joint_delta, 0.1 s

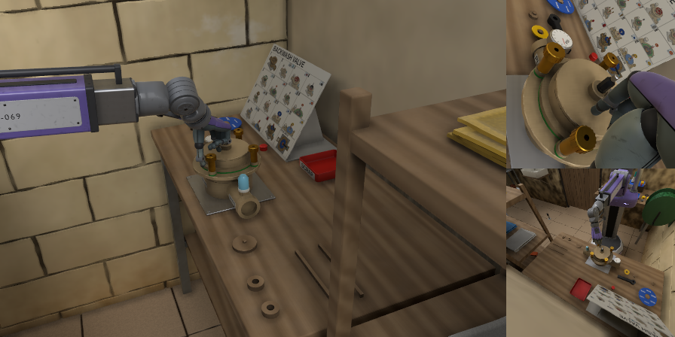R joints 14 85 60 29 -59 -53, 662 -63 151, 0 0 -100, 87 50 0, 41, tips 15 8 122, 15 91 122, 6 37 87, -9 31 78, -18 32 70. Torso joints 702. Base. Camera 180 -1006 694, 47 73 -49, 83 -56 -4

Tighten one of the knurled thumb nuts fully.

R503496503508495481489t500507500i500489501m500500501r500500499l500500500
